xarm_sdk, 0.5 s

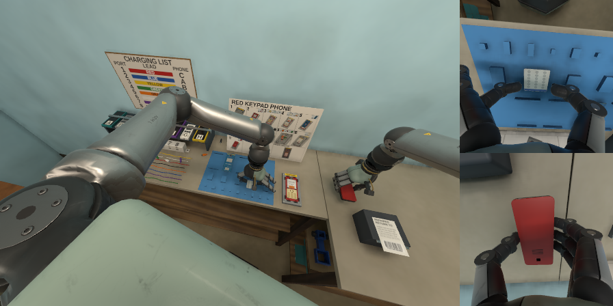R 648 -281 63, 1 0 -100, -24 97 0, 50, tips 0 -35 145, 23 33 146, 0 33 146, -23 33 146. L 496 106 28, 0 0 -100, -25 97 0, 44, tips 0 32 129, 23 -102 129, 0 -30 131, -23 -102 129. Base. Head 27 50. Camera 131 39 687, 57 29 -77, 45 -89 0
right.set_servo_cartesian([647.6, -281.3, 62.7, -179.8, 0.5, -165.9])
right.set_gripper_position(334)
right.move_thumb(0.0, -34.6, 144.7)
right.move_index(23.0, 32.6, 146.1)
right.move_middle(0.0, 32.7, 146.0)
right.move_ring(-23.0, 32.8, 146.0)
left.set_servo_cartesian([496.0, 105.7, 27.5, 179.8, 0.2, -165.8])
left.set_gripper_position(298)
left.move_thumb(0.0, 31.6, 129.0)
left.move_index(23.0, -102.5, 128.9)
left.move_middle(0.0, -30.3, 130.9)
left.move_ring(-23.0, -102.3, 129.3)
base.move(0.0, 0.0, 0.0)
head.move(26.7, 50.0)

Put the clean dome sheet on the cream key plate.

right.set_servo_cartesian([647.5, -281.4, 62.8, -179.8, 0.5, -165.9])
right.set_gripper_position(236)
right.move_thumb(0.0, -2.7, 134.7)
right.move_index(23.0, 14.3, 141.4)
right.move_middle(0.0, 14.4, 141.4)
right.move_ring(-23.0, 14.6, 141.4)
left.set_servo_cartesian([496.9, 107.5, 27.1, 179.8, 0.2, -165.8])
left.set_gripper_position(300)
left.move_thumb(0.0, 31.2, 128.9)
left.move_index(23.0, -102.3, 129.1)
left.move_middle(0.0, -29.7, 130.8)
left.move_ring(-23.0, -102.2, 129.3)
base.move(0.1, -0.2, 0.0)
head.move(26.6, 50.0)
